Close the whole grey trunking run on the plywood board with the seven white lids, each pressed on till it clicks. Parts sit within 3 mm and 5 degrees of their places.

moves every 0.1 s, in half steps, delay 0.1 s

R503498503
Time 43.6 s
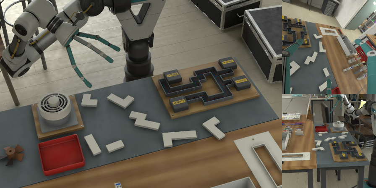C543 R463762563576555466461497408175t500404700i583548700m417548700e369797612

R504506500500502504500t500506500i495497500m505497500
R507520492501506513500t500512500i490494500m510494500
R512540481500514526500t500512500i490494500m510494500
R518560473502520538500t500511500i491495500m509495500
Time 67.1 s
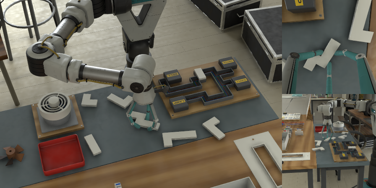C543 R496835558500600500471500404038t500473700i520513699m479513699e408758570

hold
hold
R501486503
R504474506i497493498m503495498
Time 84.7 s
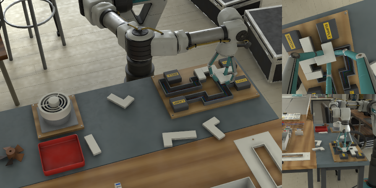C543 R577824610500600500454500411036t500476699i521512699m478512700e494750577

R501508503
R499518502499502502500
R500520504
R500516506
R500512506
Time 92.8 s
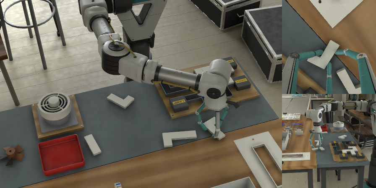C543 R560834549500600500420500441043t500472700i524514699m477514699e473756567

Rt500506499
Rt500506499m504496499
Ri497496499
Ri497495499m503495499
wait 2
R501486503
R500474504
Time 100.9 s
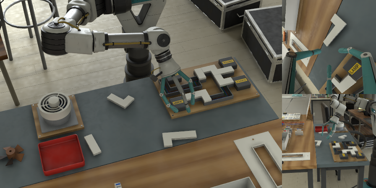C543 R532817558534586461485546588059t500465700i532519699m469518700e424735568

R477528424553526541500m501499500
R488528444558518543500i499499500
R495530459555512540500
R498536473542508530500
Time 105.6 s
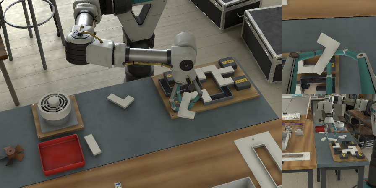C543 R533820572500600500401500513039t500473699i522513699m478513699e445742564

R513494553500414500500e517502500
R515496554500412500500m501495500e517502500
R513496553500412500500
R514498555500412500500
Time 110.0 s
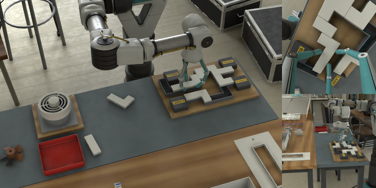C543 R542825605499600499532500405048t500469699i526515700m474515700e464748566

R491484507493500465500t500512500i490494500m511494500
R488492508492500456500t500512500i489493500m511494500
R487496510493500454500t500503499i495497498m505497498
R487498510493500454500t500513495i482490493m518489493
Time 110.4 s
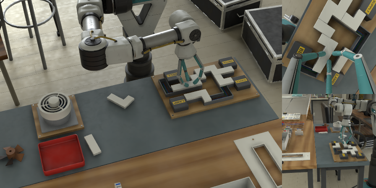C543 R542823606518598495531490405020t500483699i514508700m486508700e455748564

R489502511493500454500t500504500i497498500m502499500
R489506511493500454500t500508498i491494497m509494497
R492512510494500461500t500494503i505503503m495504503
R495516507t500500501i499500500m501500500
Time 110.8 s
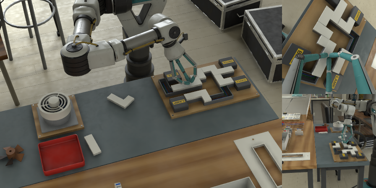C543 R542824607545589491526477406002t500490697i506503697m495503697e436755563

R500524506t500509497i488494495m512494495
R503536503499500497500t500501500i500500501m500500501
R503540503t500495503i506504503m494504503
Rt500491504m493503503
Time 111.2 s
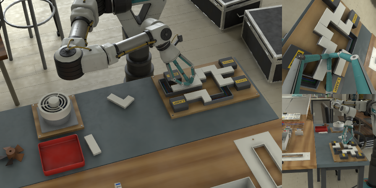C543 R542826608551586490525475406000t500495696i507504698m496504697e434758564

Rt500489506m491503504
Rt500485507m489500504
Rt500483508m487500505
Rt500481508m486500505
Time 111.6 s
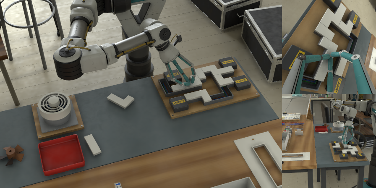C543 R541826608551585490525474407002t500497695i511506700m497507697e433759564

R503528493t500479508m484500505
R505506493t500478508m483500505e498492499
R500482489499502504500t500475508i502501500m480501506
R477466476494510504500t500468507i507504500m474505505
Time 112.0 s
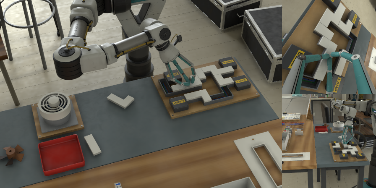C543 R541825607551586490525474407006t500493698i511506700m493505698e433758564

R447458461490520504500t500464503i511506500m470511503
R412460441485534509500t500470499i514508500m472514499
R393466424486546514500t500496497i512507500m491509498
R384474412490552515500t500509498m506503498
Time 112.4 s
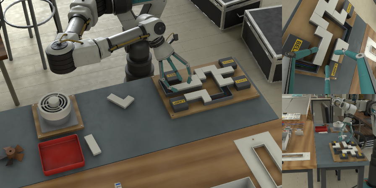C543 R532819599546586479514470406067t500453702i524514700m459517701e427752565

R381482409495556513500t500512499m511499499e398474532
R380488406499556508500t500507499m508498499e380488542
R379492406501556503500e371500553
R379498406501556498500e367512563
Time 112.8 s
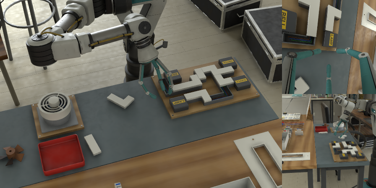C543 R511817583532588465486468406056t500466700i529517700m469517700e411747570

R379500406498556495500
R379502406495556491500
R380506408491556490500
R380510408491556490500
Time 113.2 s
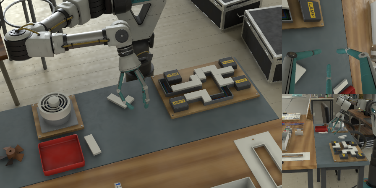C543 R490817566523587456456468416055t500466700i529517700m470517699e389750581

R380512406495556491500
R382512403509556495500
R385514400526554500500e455508548
R395518403545552505500
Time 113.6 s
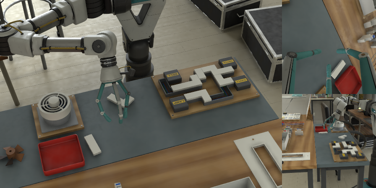C543 R469819550511586450430471434055t500466700i529517700m470517699e374754594

R407520411557546508500
R425524424562540508500
R440526439558532506500
R456532454545524505500
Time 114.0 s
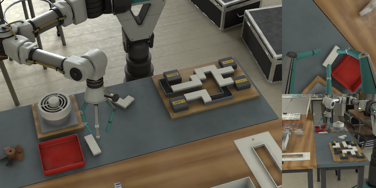C543 R451825536498599483414490449055t500466700i529517700m470517699e375755592

R468534468531518504500
R481526484
hold
hold
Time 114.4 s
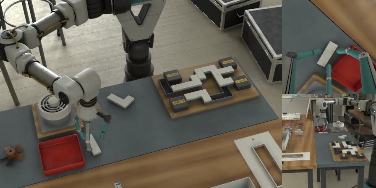C543 R446829533496600498411495455055t500466700i529517700m470517699e378756589

hold
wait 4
R504496501
hold
hold
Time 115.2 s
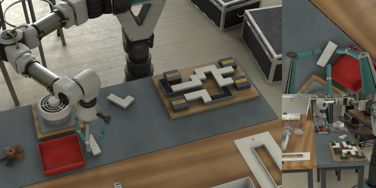C543 R446830533496600497411495455055t500466700i529517700m470517699e379757589

R501510503
R499520502502500501500
R499526502
R499522502
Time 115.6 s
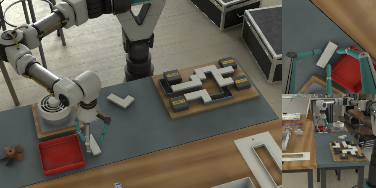C543 R446832533495600498411495455055t500466700i529517700m470517699e379758588

R501514503
hold
hold
Rt500503500i497498500m502499500
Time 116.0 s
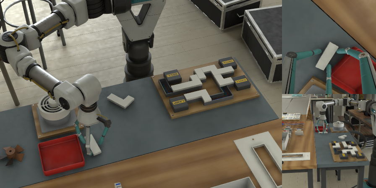C543 R446834533495600498411495455055t500466700i529517700m470517699e379758588

Rt500508500i492496500m507496500
Rt500512500i489494500m510494500
Rt500505500i495497500m509495500
Rt500499500i500499500m504497500
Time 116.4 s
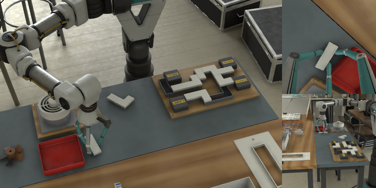C543 R446834533495600498411495455041t500473700i522514700m476514700e379758588

Rt500502499i498498499m501499499
Rt500508498i492495497m505496498
Rt500509498i491494497m507495497
Rm508494498
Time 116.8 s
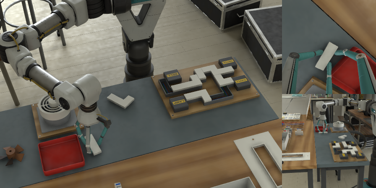C543 R446834533495600498411495455039t500473700i520514699m478514699e379758588

Ri494494498
Rm505496499
Ri495494499
hold
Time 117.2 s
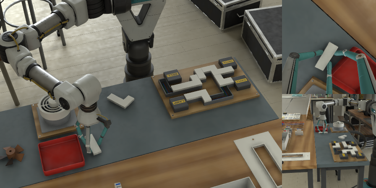C543 R446834533495600498411495455037t500473700i519513699m480513699e379758588

Ri496493499m503495499
hold
R501492503
R501480503
R509464510
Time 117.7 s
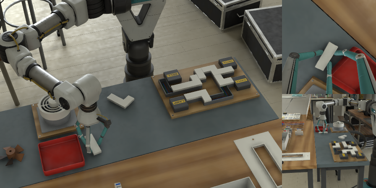C543 R446834533495600498411495455037t500473700i520513700m480513699e379758588

R524448527
R550442553500502500500
R577444583500504500500e516476487
R598454604500506500500
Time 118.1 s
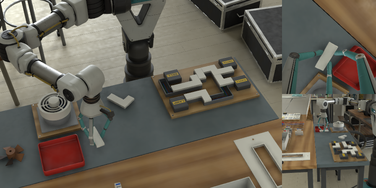C543 R451827538496600498411495456037t500473700i520513700m480513699e379756588

R608464617500506500500
R613474621500506500500t500508498m502494499
R614480624502508501500
R616486624502508501500i493495498m505496499e579486450
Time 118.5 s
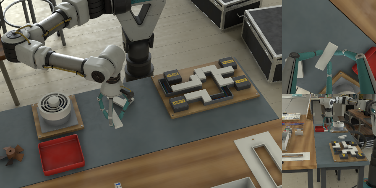C543 R471821558495600497409495459037t500473700i519513700m480512699e389752581

R615488626502508501500e590484448
R615492626501508498500e600484450
R613496626501508498500e615486451
R614500624501508498500i495493498m505495498e626488454
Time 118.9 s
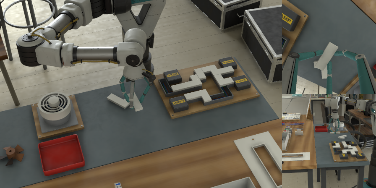C543 R488819576495600498407495463036t500473699i519513699m481513699e401750573

R616504624501508498500e638490459
R608508617
R595510605503506499500
R574514584
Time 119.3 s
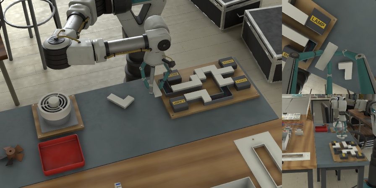C543 R509821597495600498406495467036t500473699i519513700m481513699e431747565

R555518561501504498500
R534516539
R517510522500502500500
hold
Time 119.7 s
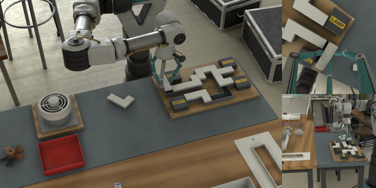C543 R516823605496600498405495469036t500473699i519513700m481513699e441748564

hold
Ri495493498m503495499
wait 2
R501508503
R501516503
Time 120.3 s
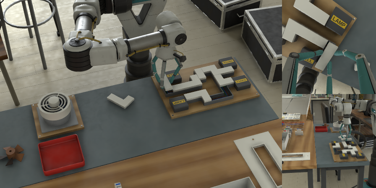C543 R516824606495600499405495469036t500473699i519513700m481513699e442748564

R503518503498500499500
R505516504
R505512504
R503510503
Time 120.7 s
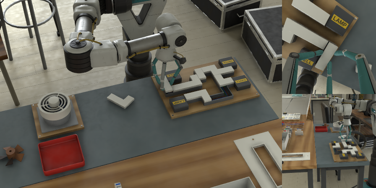C543 R516827606496600498405495469036t500473699i519513700m481513699e443750563

hold
hold
hold
hold
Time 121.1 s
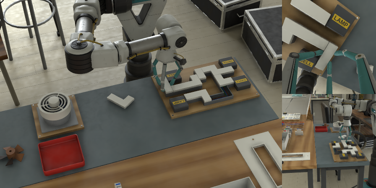C543 R516828606496600498405495469036t500473699i519513699m481513699e443751563

Rt500504499i498496499m502497499
Rt500499500i500500501m500500501
Ri501501500m499501500
Rt500499500i501501500m498501500
Rt500498500i502501499m498501499
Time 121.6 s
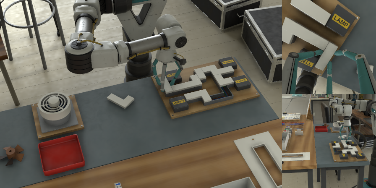C543 R516828606496600498405495469039t500471700i520514700m480514700e443751563

Rt500497500i503501500m497501500
Rt500496500i507503500m494502500
Rt500498500i506502500
Ri504501500m496501500
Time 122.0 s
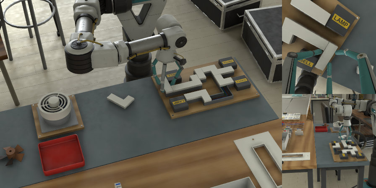C543 R516828606496600498405495469050t500467700i526517700m474516699e443751563

Rt500501500
R501488503
R501470503
R503464503499512493500t500505500i495496500m504497500
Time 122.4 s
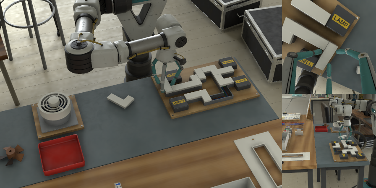C543 R516826606496600498405495469051t500468700i527516700m473516699e443750563

R504472506497532481500t500511500i491494500m509494500
R503484510497552471500t500504499i495496499m505497499e439496501
R502492512500562463500t500515496i481489494m519489495e427502505
R502498512503564460500t500503500i498499500m502499500
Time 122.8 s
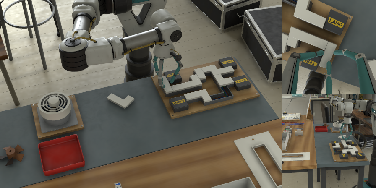C543 R518823606509600496401508492028t500478698i517509698m483510698e436748564

R504502512506564459500t500506499i492496498m507496498
R504508512505554465500t500496502i507504503m494504503
R503514508505534478500
R503522503
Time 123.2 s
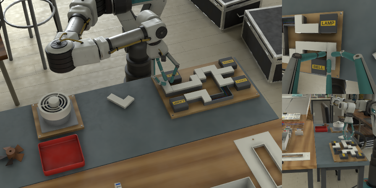C543 R519824608527596493407528523025t500480699i516509699m484509699e426752565

R503534503
R503538503
R504536501i500503502m498503502
Ri500505503
